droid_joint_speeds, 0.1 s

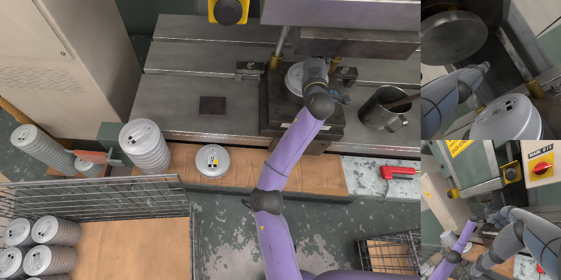R joints 125 31 -29 115 90 -91 106, 417 -73 459, -3 86 -50, 99 9 10, 83, tips 17 -11 104, 26 92 107, 7 92 107. L joints 104 17 -39 64 24 -59 37, 851 195 292, 64 -14 -75, -77 -11 -63, 27, tips 51 -88 64, 26 -131 84, 7 -131 84. Torso joints 116. Camera 297 463 854, 45 5 -89, 9 -100 -1

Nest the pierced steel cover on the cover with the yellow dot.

[0.00, 0.01, 0.00, 0.00, 0.00, 0.00, 0.00, 0.00, 0.000, 0.000, 0.000, 0.000, 0.000, 0.000, 0.000, 0.000, 0.000, 0.01, -0.01, 0.00, -0.04, 0.00, 0.02, -0.01, 0.66, 0.000, 0.000, 0.000, 0.000, 0.000, 0.000, 0.000, 0.000, 0.000, 0.000]
